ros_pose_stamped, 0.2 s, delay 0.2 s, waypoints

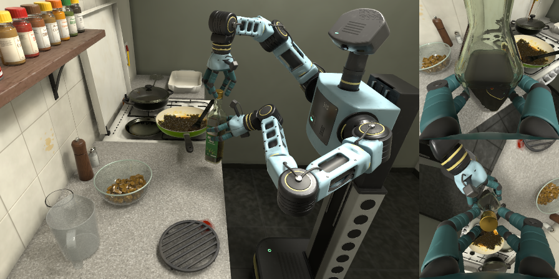R 487 -23 352, 0 0 -100, 88 47 0, 28, tips 19 -22 131, 19 22 131, -19 22 131, -19 -22 131. L 487 -25 196, 76 -43 -49, -50 -87 0, 54, tips 19 35 130, 19 -35 131, -19 -35 131, -19 35 131. Camera 546 878 713, -3 -85 -53, -100 1 4
right_pose: {position: {x: 0.4870, y: -0.0226, z: 0.3524}, orientation: {x: -0.517, y: -0.856, z: 0.001, w: 0.001}}
right_gripper: {position: 0.0276}
right_thumb: {thumb_x: 0.0186, thumb_y: -0.0215, thumb_z: 0.1312}
right_index: {index_x: 0.0186, index_y: 0.0222, index_z: 0.1312}
right_middle: {middle_x: -0.0186, middle_y: 0.0220, middle_z: 0.1309}
right_ring: {ring_x: -0.0186, ring_y: -0.0220, ring_z: 0.1310}
left_pose: {position: {x: 0.4866, y: -0.0252, z: 0.1963}, orientation: {x: 0.834, y: -0.223, z: 0.487, w: 0.129}}
left_gripper: {position: 0.0537}
left_thumb: {thumb_x: 0.0185, thumb_y: 0.0349, thumb_z: 0.1304}
left_index: {index_x: 0.0186, index_y: -0.0350, index_z: 0.1311}
left_middle: {middle_x: -0.0186, middle_y: -0.0348, middle_z: 0.1311}
left_ring: {ring_x: -0.0186, ring_y: 0.0355, ring_z: 0.1307}

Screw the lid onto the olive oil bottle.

right_pose: {position: {x: 0.4867, y: -0.0225, z: 0.3524}, orientation: {x: -0.519, y: -0.854, z: -0.002, w: 0.003}}
right_gripper: {position: 0.0128}
right_thumb: {thumb_x: 0.0186, thumb_y: -0.0135, thumb_z: 0.1312}
right_index: {index_x: 0.0186, index_y: 0.0144, index_z: 0.1312}
right_middle: {middle_x: -0.0186, middle_y: 0.0142, middle_z: 0.1309}
right_ring: {ring_x: -0.0186, ring_y: -0.0142, ring_z: 0.1310}
left_pose: {position: {x: 0.4858, y: -0.0254, z: 0.1978}, orientation: {x: 0.834, y: -0.225, z: 0.488, w: 0.125}}
left_gripper: {position: 0.0390}
left_thumb: {thumb_x: 0.0186, thumb_y: 0.0019, thumb_z: 0.1194}
left_index: {index_x: 0.0186, index_y: 0.0149, index_z: 0.1062}
left_middle: {middle_x: -0.0186, middle_y: 0.0146, middle_z: 0.1071}
left_ring: {ring_x: -0.0186, ring_y: -0.0143, ring_z: 0.1071}
